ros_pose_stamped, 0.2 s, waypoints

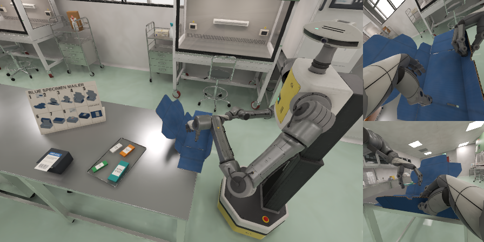R 445 -21 54, 23 80 -56, 90 4 42, 0, tips 17 44 134, 26 58 135, 7 57 136, -11 57 129. L 555 96 87, 0 -1 -100, -60 80 0, 69, tips 12 -8 134, 25 -94 135, 7 -94 135, -11 -95 132. Base. Camera 427 873 894, 20 -72 -66, -96 -29 3
right_pose: {position: {x: 0.4446, y: -0.0211, z: 0.0538}, orientation: {x: -0.539, y: -0.699, z: -0.437, w: 0.173}}
right_gripper: {position: 0.0000}
right_thumb: {thumb_x: 0.0175, thumb_y: 0.0438, thumb_z: 0.1337}
right_index: {index_x: 0.0257, index_y: 0.0578, index_z: 0.1349}
right_middle: {middle_x: 0.0067, middle_y: 0.0572, middle_z: 0.1356}
right_ring: {ring_x: -0.0108, ring_y: 0.0568, ring_z: 0.1289}
left_pose: {position: {x: 0.5547, y: 0.0959, z: 0.0869}, orientation: {x: 0.315, y: -0.949, z: 0.004, w: 0.003}}
left_gripper: {position: 0.0694}
left_thumb: {thumb_x: 0.0116, thumb_y: -0.0081, thumb_z: 0.1341}
left_index: {index_x: 0.0248, index_y: -0.0936, index_z: 0.1353}
left_middle: {middle_x: 0.0067, middle_y: -0.0937, middle_z: 0.1351}
left_ring: {ring_x: -0.0113, ring_y: -0.0949, ring_z: 0.1317}
base: {forward: 0.0000, left: 0.0000, turn_left: 0.000}

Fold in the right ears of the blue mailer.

right_pose: {position: {x: 0.4445, y: -0.0206, z: 0.0532}, orientation: {x: -0.538, y: -0.700, z: -0.435, w: 0.174}}
right_thumb: {thumb_x: 0.0105, thumb_y: 0.0667, thumb_z: 0.1244}
right_index: {index_x: 0.0227, index_y: 0.0462, index_z: 0.1301}
right_middle: {middle_x: 0.0058, middle_y: 0.0500, middle_z: 0.1315}
right_ring: {ring_x: -0.0108, ring_y: 0.0535, ring_z: 0.1273}
left_pose: {position: {x: 0.5554, y: 0.0690, z: 0.0470}, orientation: {x: 0.303, y: -0.953, z: 0.032, w: -0.003}}
left_gripper: {position: 0.0783}
left_thumb: {thumb_x: 0.0106, thumb_y: -0.0031, thumb_z: 0.1341}
left_index: {index_x: 0.0248, index_y: -0.0986, index_z: 0.1353}
left_middle: {middle_x: 0.0067, middle_y: -0.0987, middle_z: 0.1351}
left_ring: {ring_x: -0.0113, ring_y: -0.0989, ring_z: 0.1317}
base: {forward: 0.0000, left: 0.0004, turn_left: -0.001}
